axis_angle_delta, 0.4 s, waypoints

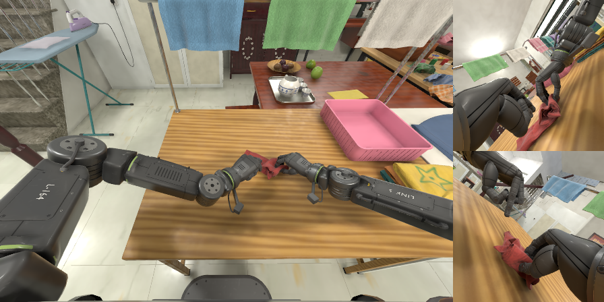R 492 -195 812, 41 35 -84, 64 55 54, 7, tips 13 28 105, 18 48 105, 4 47 106, -10 40 102, -23 42 92. L 453 -109 852, 43 -52 -74, -48 57 -67, 0, tips 17 -37 68, 15 -41 105, 5 -37 62, -9 -34 56, -19 -32 50. Base. Head 0 48. Camera 132 -1 1305, 67 0 -75, 0 -100 0

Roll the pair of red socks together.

right position: 0.3 0.0 1.1; rotation: -0.68 0.72 0.13 14.1; gripper: 0.0; thumb: 0.0 0.3 0.0; index: 0.0 -0.2 -0.1; middle: 0.0 -0.1 0.0; ring: 0.0 0.0 0.0; little: 0.0 0.0 0.0
left position: 0.3 0.7 0.1; rotation: 0.71 0.70 -0.02 0.8; thumb: 0.0 0.0 0.0; index: 0.0 0.0 0.0; middle: 0.0 0.0 0.1; ring: 0.0 0.1 0.0; little: 0.0 0.0 0.0
base: 0.0 0.0 0.0
